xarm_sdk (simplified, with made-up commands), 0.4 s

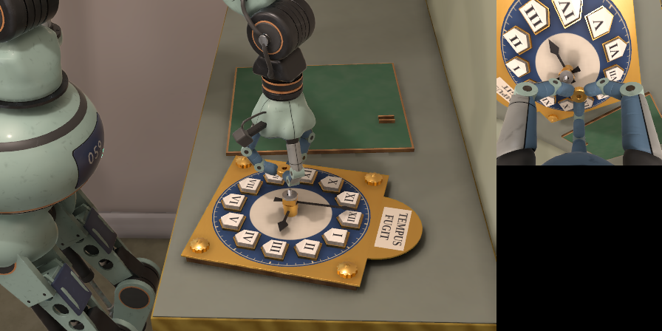R 461 -180 75, -1 0 -100, -45 89 1, 18, tips 0 -17 132, 15 8 132, -15 8 132. Base. Camera 597 -1147 781, -16 80 -57, 99 16 -5
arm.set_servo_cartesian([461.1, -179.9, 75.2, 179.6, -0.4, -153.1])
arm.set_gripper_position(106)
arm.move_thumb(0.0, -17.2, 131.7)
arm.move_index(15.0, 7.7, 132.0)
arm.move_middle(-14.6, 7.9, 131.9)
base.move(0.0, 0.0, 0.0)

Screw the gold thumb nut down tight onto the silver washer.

arm.set_servo_cartesian([468.9, -196.8, 74.5, 179.6, 0.1, -135.7])
arm.set_gripper_position(16)
arm.move_thumb(0.0, -10.6, 127.9)
arm.move_index(6.4, 2.2, 126.5)
arm.move_middle(-6.3, 2.3, 125.9)
base.move(0.0, -0.2, 0.0)
